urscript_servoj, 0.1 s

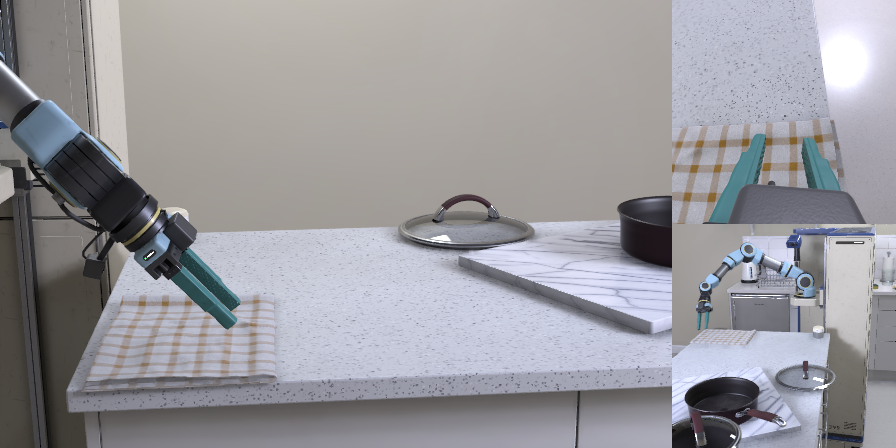R joints 75 58 37 80 15 34 -65, 689 -607 77, 64 15 -75, 0 -98 -20, 34. Torso joints 737. Camera 839 -1785 477, -1 97 -24, 100 1 -1
servoj([1.3122, 1.0186, 0.6412, 1.3882, 0.2532, 0.5935, -1.1314])
rq_move(145)
set_torso([0.737])

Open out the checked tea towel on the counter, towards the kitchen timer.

servoj([1.3530, 1.1233, 0.7250, 1.2756, 0.2255, 0.6759, -1.2881])
